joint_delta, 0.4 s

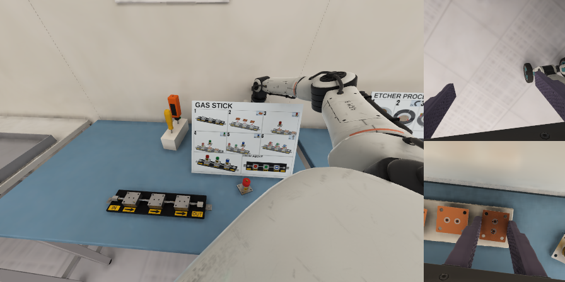R joints 97 65 -120 48 -75 67 -152, 484 -662 891, 9 -10 -99, -74 -68 0, 41. L joints 11 129 -2 91 129 -99 0, 329 501 1210, 0 0 -100, 0 -100 0, 128. Torso joints 393. Base. Head -41 41. Camera 133 -56 1370, 56 -50 -66, -66 -75 0

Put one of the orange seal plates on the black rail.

R589500470524482556531495 L500500500499500500499500 B500500500 E500500
